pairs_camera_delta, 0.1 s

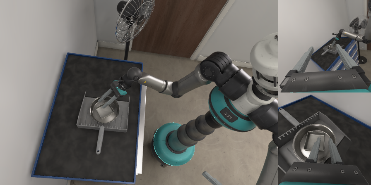R -188 55 961, -72 62 30, -55 -78 30, 28. L 201 302 605, -73 -63 27, 62 -44 66, 80. Camera 958, 14 -43 -89

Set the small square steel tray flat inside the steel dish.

R: position x=+17 y=-18 z=-20 rotation rx=-0.4 ry=-0.5 rz=+0.2 grip=+1 | L: position x=+0 y=+0 z=+0
